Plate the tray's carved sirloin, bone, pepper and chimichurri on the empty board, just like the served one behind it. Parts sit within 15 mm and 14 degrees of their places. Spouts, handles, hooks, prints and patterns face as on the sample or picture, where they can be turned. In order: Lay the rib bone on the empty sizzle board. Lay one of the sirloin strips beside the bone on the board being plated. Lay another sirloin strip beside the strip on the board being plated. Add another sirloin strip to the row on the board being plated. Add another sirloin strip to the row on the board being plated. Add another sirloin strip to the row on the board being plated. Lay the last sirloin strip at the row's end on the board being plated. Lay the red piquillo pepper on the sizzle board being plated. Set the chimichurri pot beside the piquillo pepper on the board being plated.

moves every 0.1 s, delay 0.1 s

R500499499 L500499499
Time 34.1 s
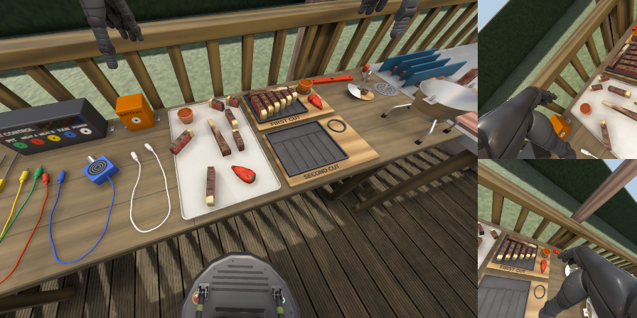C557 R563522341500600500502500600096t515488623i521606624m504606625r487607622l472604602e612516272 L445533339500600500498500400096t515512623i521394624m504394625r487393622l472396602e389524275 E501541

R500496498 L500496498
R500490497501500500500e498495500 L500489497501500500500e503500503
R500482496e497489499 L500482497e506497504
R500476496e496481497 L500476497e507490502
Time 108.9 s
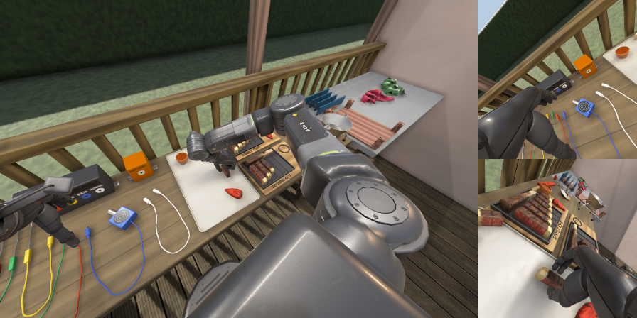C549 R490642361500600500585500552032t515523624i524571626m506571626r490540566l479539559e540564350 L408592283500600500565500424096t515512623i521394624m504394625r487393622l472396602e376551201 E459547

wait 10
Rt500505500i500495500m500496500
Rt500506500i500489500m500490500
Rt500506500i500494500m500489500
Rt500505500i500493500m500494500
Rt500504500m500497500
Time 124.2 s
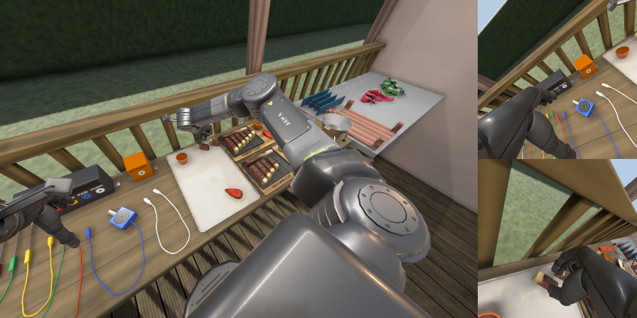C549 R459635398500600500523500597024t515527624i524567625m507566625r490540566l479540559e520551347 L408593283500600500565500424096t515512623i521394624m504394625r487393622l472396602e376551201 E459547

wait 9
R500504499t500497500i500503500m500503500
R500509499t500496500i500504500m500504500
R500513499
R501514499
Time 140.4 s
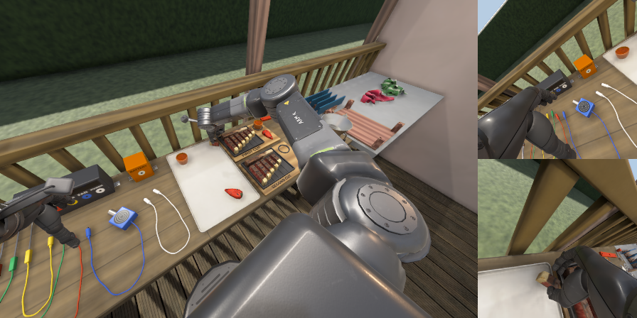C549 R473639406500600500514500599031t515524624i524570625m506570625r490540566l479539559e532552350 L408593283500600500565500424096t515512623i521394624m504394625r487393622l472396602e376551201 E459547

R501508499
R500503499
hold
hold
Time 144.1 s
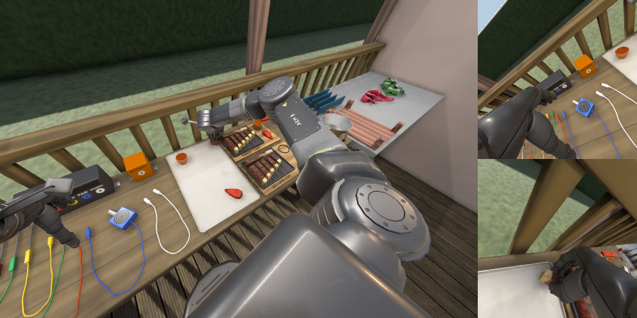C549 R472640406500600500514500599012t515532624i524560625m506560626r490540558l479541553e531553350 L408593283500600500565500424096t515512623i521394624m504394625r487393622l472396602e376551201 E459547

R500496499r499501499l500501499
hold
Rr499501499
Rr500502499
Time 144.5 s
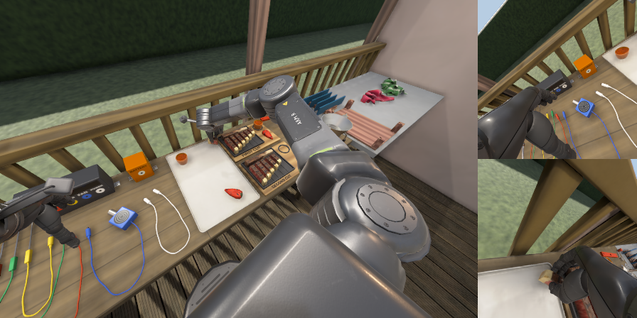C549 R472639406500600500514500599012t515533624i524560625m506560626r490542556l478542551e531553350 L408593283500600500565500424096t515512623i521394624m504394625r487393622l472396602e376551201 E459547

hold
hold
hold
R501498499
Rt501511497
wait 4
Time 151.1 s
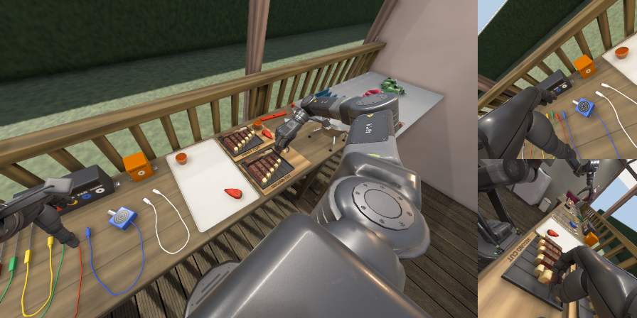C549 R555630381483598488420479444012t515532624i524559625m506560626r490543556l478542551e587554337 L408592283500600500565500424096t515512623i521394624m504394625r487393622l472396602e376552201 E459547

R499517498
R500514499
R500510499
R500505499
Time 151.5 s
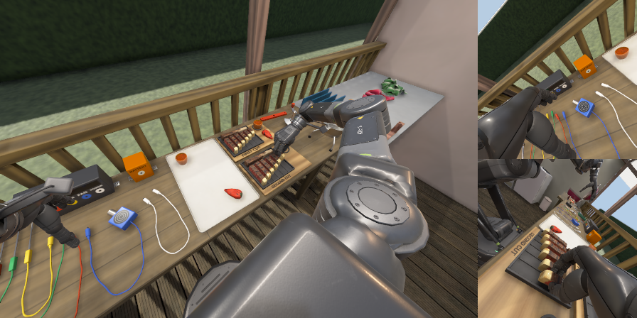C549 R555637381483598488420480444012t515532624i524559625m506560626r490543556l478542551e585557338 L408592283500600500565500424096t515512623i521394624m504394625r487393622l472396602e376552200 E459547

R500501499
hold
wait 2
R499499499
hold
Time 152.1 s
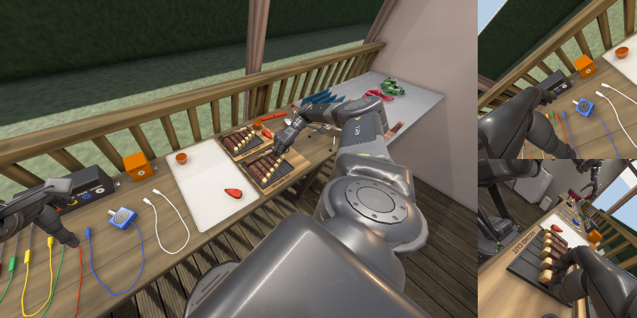C549 R555638381483598488420480444012t515532624i524559625m506560626r490543556l478542551e584558339 L408592283500600500565500424096t515512623i521394624m504394625r487393622l472396602e376552201 E459547

hold
hold
hold
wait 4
R501499500
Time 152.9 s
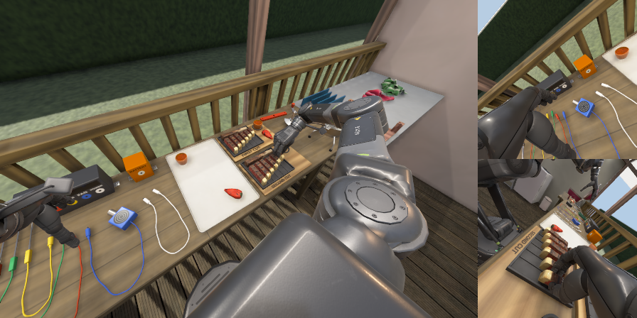C549 R555638381483598488420480444012t515532624i524559625m506560626r490543556l478542551e584558339 L408592283500600500565500424096t515512623i521394624m504394625r487393622l472396602e376552201 E459547

R502498501t500506498i499498499m500498498r500498502l501499502
R502497501t500499500i500504500m500503499r500499503l501499503
R501495500t500495500i500507500m500506500r500499506l501498507
R500490499t500495500m500506500r500499505l501498506
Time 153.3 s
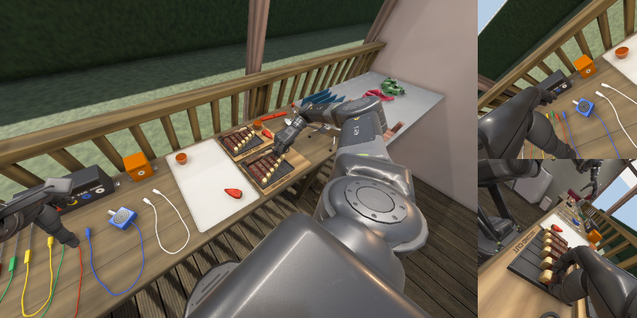C549 R555638382483598488420480444014t515532624i523561625m506561625r490542557l479541552e583558339 L408592283500600500565500424096t515512623i521394624m504394625r487393622l472396602e376552201 E459547

R499484499i500504500
R498478498i500501500m500501500r500500502l500499502
R494477494500499500500r500500502l500500502
R482483482501494498500
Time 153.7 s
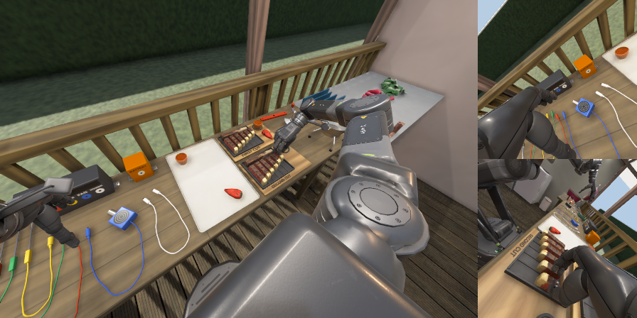C549 R555633382484598489420480444025t515527624i524567625m506567625r490541563l479539558e586556337 L408592283500600500565500424096t515512623i521394624m504394625r487393622l472396602e376552200 E459547

R469493470502490497500r500500502
R458497459503486497500
R451498453504484496500r500499501
R449499451504483496500r500499501e500495501
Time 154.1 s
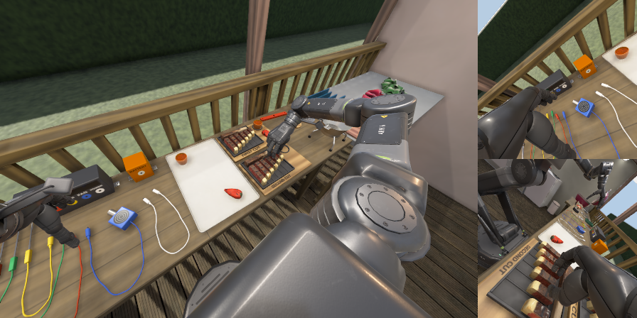C549 R544629371489599489427484433024t515527624i524566625m506566625r490541565l479539560e593553333 L408592283500600500565500424096t515512623i521394624m504394625r487393622l472396602e376552201 E459547

R448501450504483497500e492494507
R448505450504483497500e483495513
R449508450504483497500e473497519
R452510453504484498500
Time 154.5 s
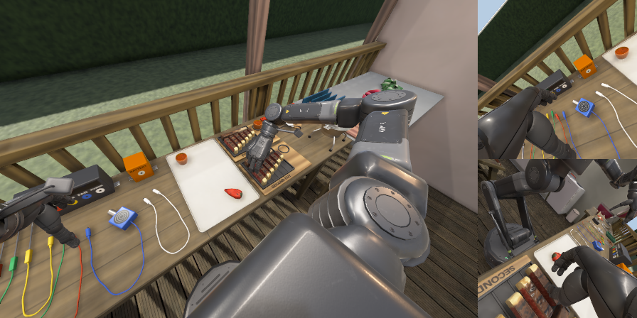C549 R523630350497600495446494416024t515527624i524566625m506566625r490540566l479539560e590551335 L408593283500600500565500424096t515512623i521394624m504394625r487393622l472396602e376552201 E459547

R457510457503486499500
R470507468502490499500
R484503483502495500500
R494500493
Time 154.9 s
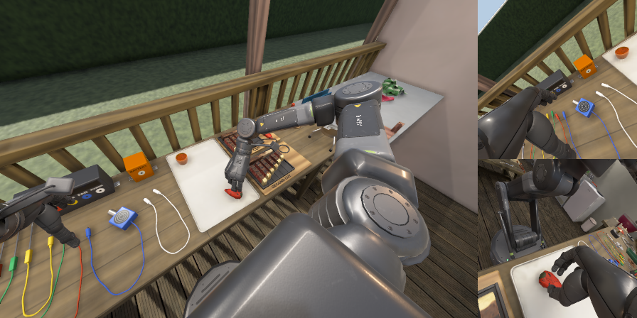C549 R507634334500600499463499407024t515527624i524566625m506566625r490540566l479539560e577550343 L408593283500600500565500424096t515512623i521394624m504394625r487393622l472396602e376552201 E459547

hold
hold
hold
hold
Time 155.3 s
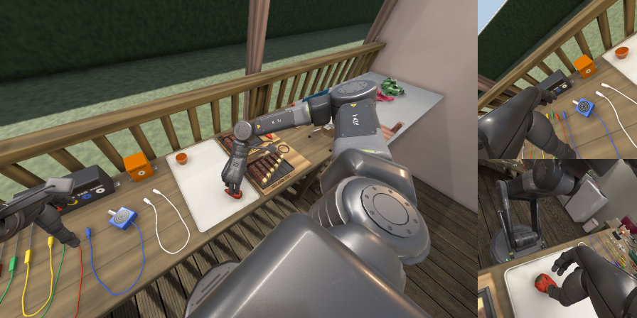C549 R504634332500600500465500406024t515527624i524566625m506566625r490540566l479539560e576550344 L408593283500600500565500424096t515512623i521394624m504394625r487393622l472396602e376552201 E459547

hold
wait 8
R500504499500499500500t500496500i500504500m500504500
R500509499t500491500i500510500m500510500
R501515499500499500500t500487500i500514500m500514500
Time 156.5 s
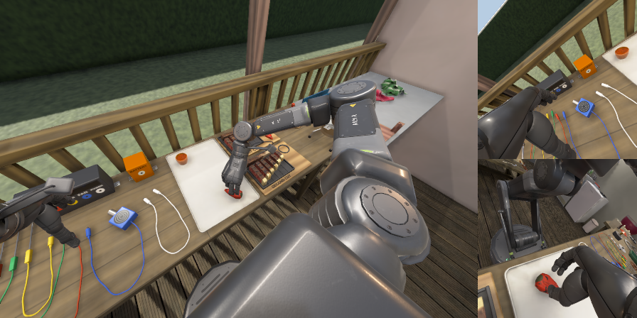C549 R504636332500600500465500406028t515525624i524568625m506568625r490540566l479539560e575551344 L408593283500600500565500424096t515512623i521394624m504394625r487393622l472396602e376552201 E459547

R501518499500499500500t500489500
R501518499
R500516499
R500511500
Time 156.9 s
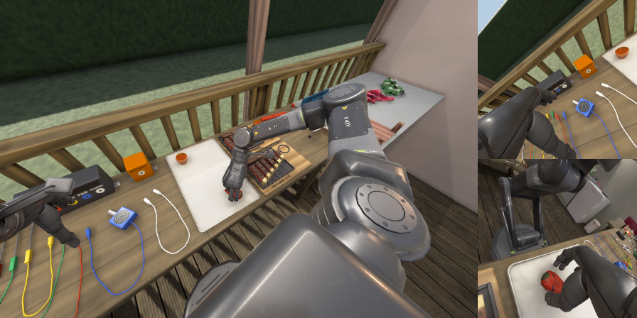C549 R505643332500600500466500406052t515513624i524581625m506581625r490540566l479539560e573553345 L408593283500600500565500424096t515512623i521394624m504394625r487393622l472396602e376552201 E459547

R500506499
R500502499
hold
hold
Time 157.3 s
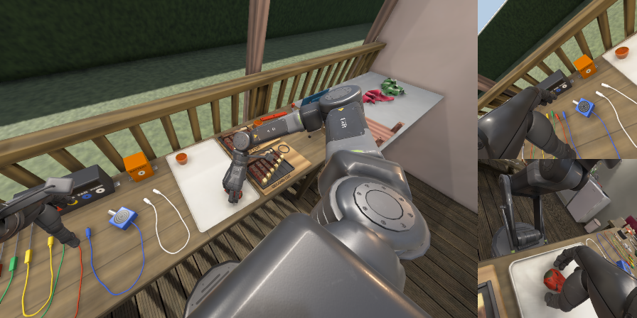C549 R504646332500600500466500406053t515513624i524581625m506581625r490540566l479539560e571555345 L408593283500600500565500424096t515512623i521394624m504394625r487393622l472396602e376552201 E459547

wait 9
Rt500504500i500497500m500497500
Rt500510500i500491500m500491500
Rt500513500i500488500m500488500
Rt500501500i500498500m500498500
Rt500505499i500498499m500498499r500500499l500500499
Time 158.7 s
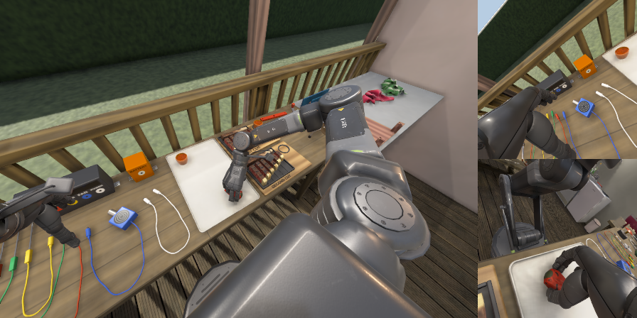C549 R504646332500600500466500406036t515521624i524572625m506572626r490540566l479539560e571555345 L408593283500600500565500424096t515512623i521394624m504394625r487393622l472396602e376552201 E459547

Rt501509498i499497499m500496498r500500497l500500497
R500498500m500495499l501500497
R500492499r500500497
R500483499r500500497l501501497
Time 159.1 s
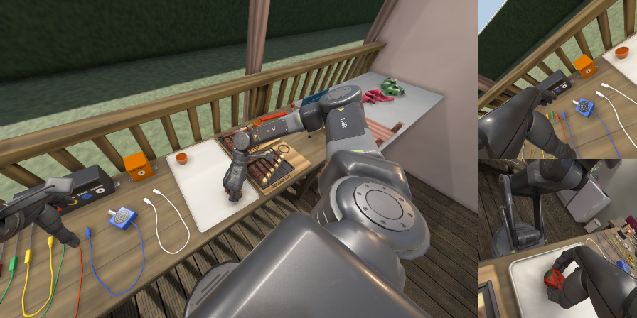C549 R505646332500600500466500406034t515523624i523572625m506572625r490540564l479539558e571555345 L408593283500600500565500424096t515512623i521394624m504394625r487393622l472396602e376552201 E459547

R500469499e508486497
R501460500500499500500r500500497
R505465503500494500500r500500497l500500498
R513478509500487499500l500500498
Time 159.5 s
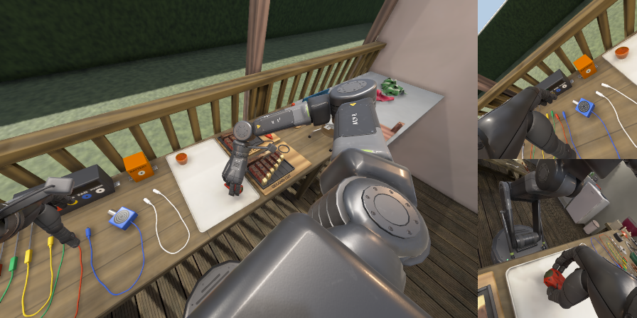C549 R505633332500600500468500405034t515523624i523572625m506572625r490540560l479540555e575550344 L408593283500600500565500424096t515512623i521394624m504394625r487393622l472396602e376552201 E459547

R524490517500475499500r500501497l500500498
R535497525500464500500l500501498
R543500531500455500500
R548500535500451499500r499501499
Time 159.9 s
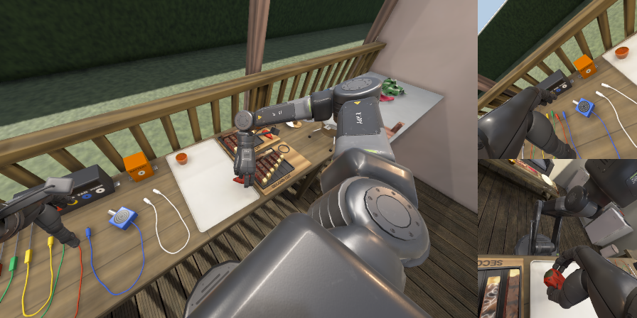C549 R517629341499600500508500400034t515523624i523572625m506572625r491541557l479541552e576548343 L408593283500600500565500424096t515512623i521394624m504394625r487393622l472396602e376552201 E459547

R550499536500449499500l500501499e500495500
R550498535500448499500r499502499e506495497
R550499535500448499500e514497493
R550499536501448499500i500496500
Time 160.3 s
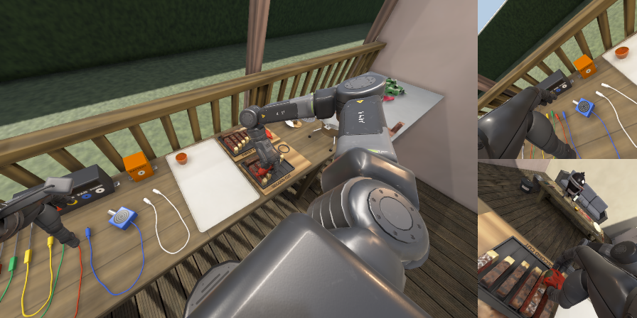C549 R537629356499600499573500432033t515523624i523572625m506572625r490542556l478542551e577547343 L408592283500600500565500424096t515512623i521394624m504394625r487393622l472396602e376552201 E459547

R550499536501448499500
R550500535501448499500m500496499
R550502535501449500500t500507499
R548504534501451500500
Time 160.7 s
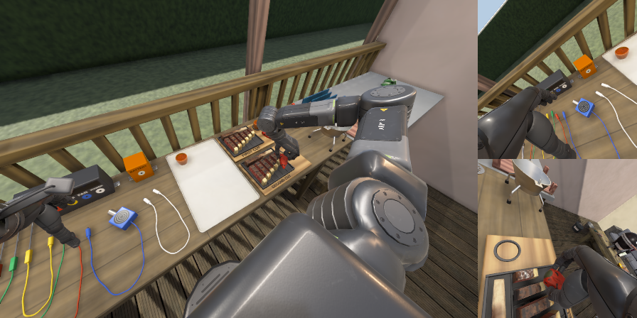C549 R558630371500600499600500500033t515523624i523571625m507572625r490543556l478542551e590549335 L408593283500600500565500424096t515512623i521394624m504394625r487393622l472396602e376552201 E459547

R541506528501457499500t500508499
R532507522501466499500m500496499
R519505514501479499500i500496499
R509503507502489499500m500495499
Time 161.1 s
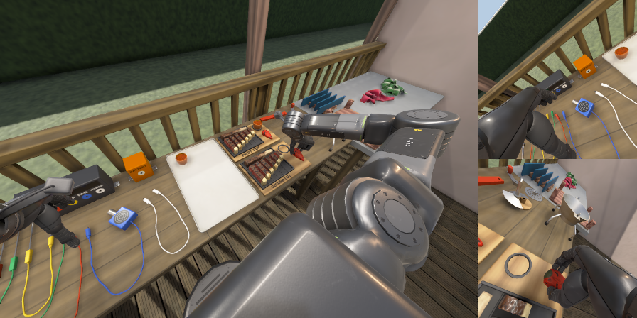C549 R574632382500600499585501552033t515524624i524571625m507572625r490543556l478542551e605554321 L408593283500600500565500424096t515512623i521394624m504394625r487393622l472396602e375552201 E459547

hold
hold
R499499500
hold
hold
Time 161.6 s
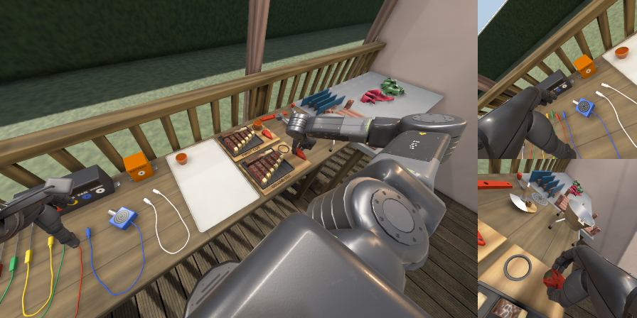C549 R575633384501600500582499557032t515523624i524570625m507571625r490543556l478542551e607555318 L408593283500600500565500424096t515512623i521394624m504394625r487393622l472396602e376552201 E459547

R499499500
hold
R499499500
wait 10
R500499500
R500503500500499501500
R500507499e499496503
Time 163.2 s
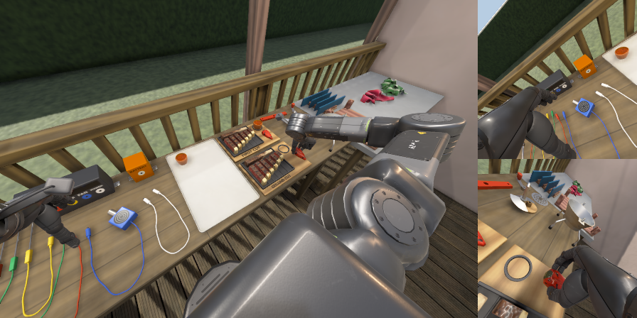C549 R575633384501600500582499557032t515523624i524570625m507571625r490543556l478542551e607555318 L408593283500600500565500424096t515512623i521394624m504394625r487393622l472396602e376552201 E459547

R501512499499499500500e497495505
R500515500e496497507
R500516500500499500500e495499507
R499513500
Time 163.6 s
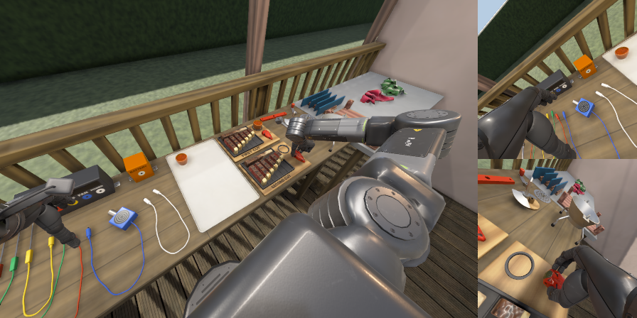C549 R576639384500600499581501559032t515523624i524570625m507571625r490543556l478542551e605554320 L408593283500600500565500424096t515512623i521394624m504394625r487393622l472396602e376552201 E459547

R499509499
R499505499
hold
R500500499
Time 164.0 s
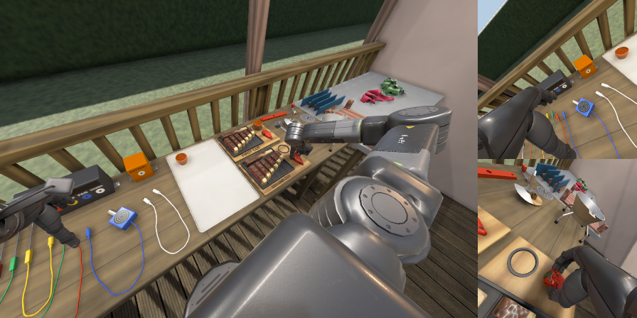C549 R576643384500600500581500559032t515523624i524570625m507571625r490543556l478542551e604553322 L408593283500600500565500424096t515512623i521394624m504394625r487393622l472396602e376552201 E459547

R500499499
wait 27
R500498500t501507499i499498500m499497499
R500497500t500498500i500505500m500504500r500499502l501499503
R499496499t500488500i500513500m500513500r500498507l501497505
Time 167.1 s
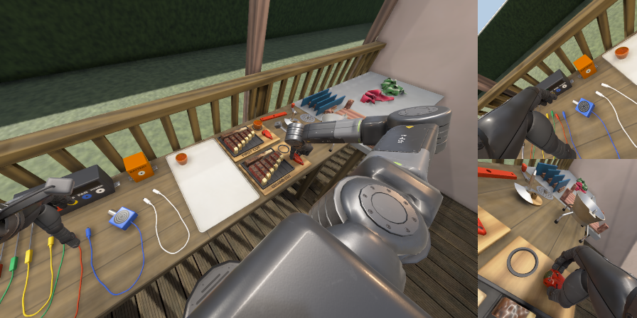C549 R576643384500600500581500559033t515523624i524571625m506571625r490543556l478542551e604553322 L408593283500600500565500424096t515512623i521394624m504394625r487393622l472396602e376552201 E459547

R499495499t500483500i500516500m500515500r500498506l501498508
R499490500m500512500r500499507
R499484500
R499473499r500500502l500500502
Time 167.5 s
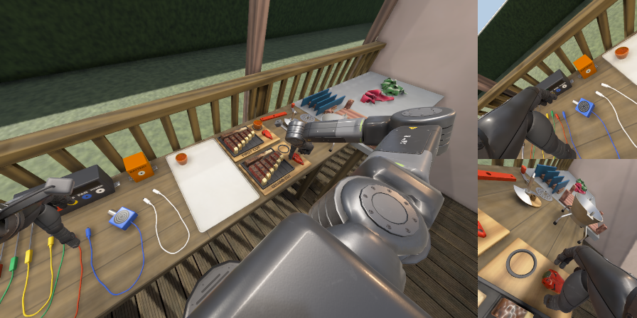C549 R576641384500600500581500559064t515508624i524587625m506586625r490540564l479539559e604553321 L408593283500600500565500424096t515512623i521394624m504394625r487393622l472396602e376552201 E459547

R499466499r500500502
R495472499500499500500
R489485499r500500501
R477494499500498500500
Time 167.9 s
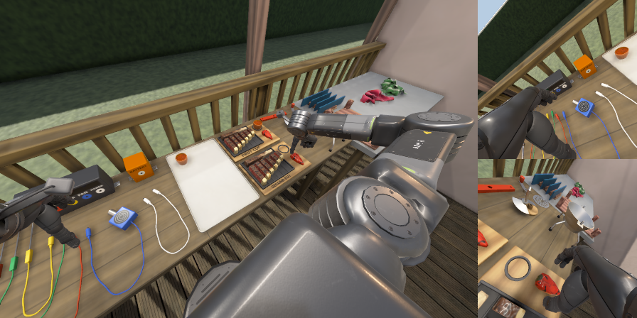C549 R574630384500600500580500560066t515506624i524587625m506587625r490540566l479539560e608554317 L408593283500600500565500424096t515512623i521394624m504394625r487393622l472396602e376552201 E459547

R466498498500497500500
R453499497500495500500
R444499496500494500500
R437499496500493500500
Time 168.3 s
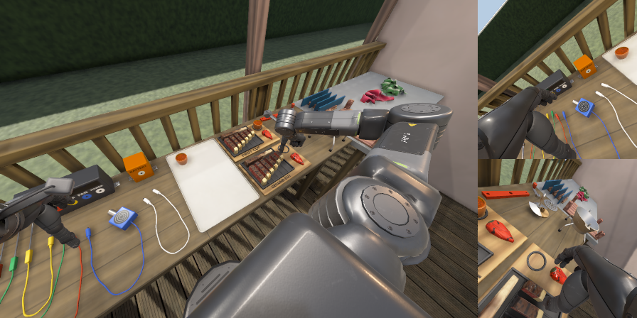C549 R559629383500600500577500564066t515506624i524587625m506587625r490540566l479539560e602553324 L408593283500600500565500424096t515512623i521394624m504394625r487393622l472396602e376552201 E459547

R434499496500493500500
R432499496500493500500
R433499495500493500500
R433498495500493500500
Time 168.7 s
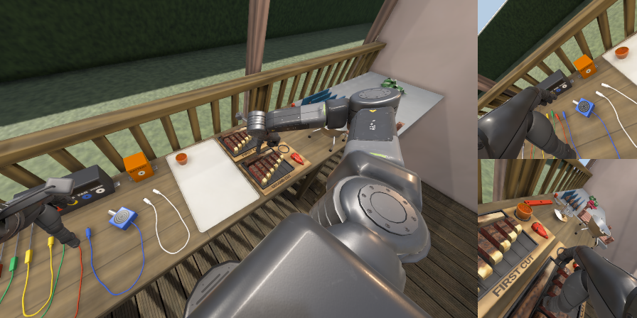C549 R531629381500600500570500572066t515506624i524587625m506587625r490540566l479539560e585552338 L408593283500600500565500424096t515512623i521394624m504394625r487393622l472396602e376552201 E459547

R433498495500493500500e443498524
R433499495500493500500
R433498496500493500500
R433498495500493501500
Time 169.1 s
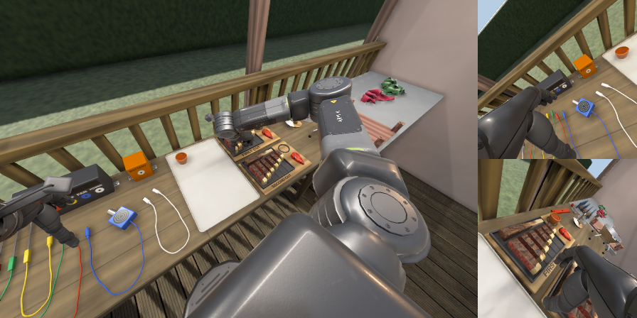C549 R503628379500600500562500578066t515506624i524587625m506587625r490540566l479539560e562551348 L408592283500600500565500424096t515512623i521394624m504394625r487393622l472396602e376551201 E459547

R434498495500493501500
R434499495500492500500
R434499495501492500500
R434500495501493501500
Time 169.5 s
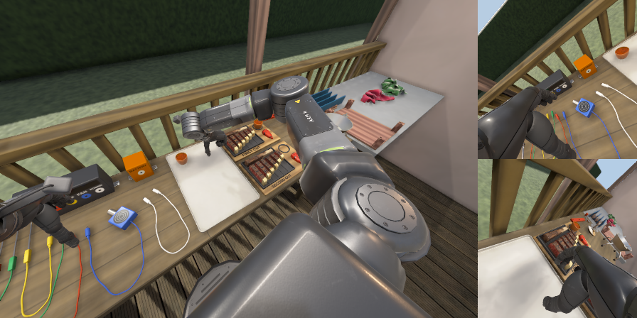C549 R475628378501600499553500585066t515506624i524587625m506587625r490540566l479539560e538552350 L408592283500600500565500424096t515512623i521394624m504394625r487393622l472396602e376551201 E459547

R436501495500493501500
R442505495500494501500
R451508496501495501500
R463510497501496500500
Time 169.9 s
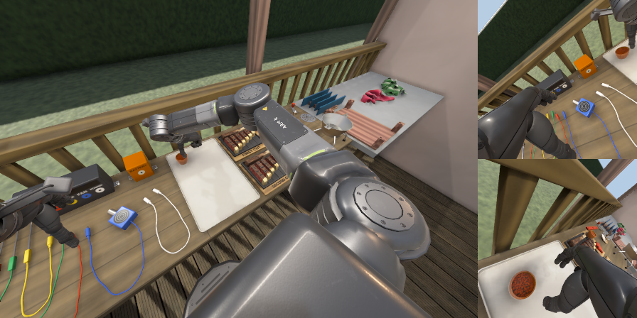C549 R448630376500600499545501589066t515506624i524587625m506587625r490540566l479539560e514556345 L408592283500600500565500424096t515512623i521394624m504394625r487393622l472396602e377551201 E459547

R474508499501497500500
R486506499500498501500
R495503500500499501500
R500500500
